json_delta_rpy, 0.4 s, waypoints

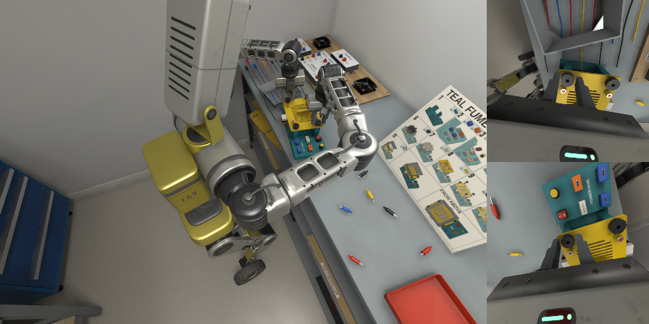R 486 18 955, 0 0 -100, -87 50 0, 31. L 469 195 955, 0 0 -100, 87 -49 0, 30. Base. Camera -20 -414 1640, 20 52 -83, 86 -49 -10

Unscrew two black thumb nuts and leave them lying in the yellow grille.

{"right": {"position": {"x": 0.0, "y": 0.3, "z": -0.8}, "rotation": {"roll": -0.1, "pitch": 0.0, "yaw": -47.4}, "grip": 0.00}, "left": {"position": {"x": -0.6, "y": -0.5, "z": -0.1}, "rotation": {"roll": 0.0, "pitch": 0.1, "yaw": -47.6}, "grip": 0.00}, "base": {"forward": -0.5, "left": 0.0, "turn_left": 0.0}}
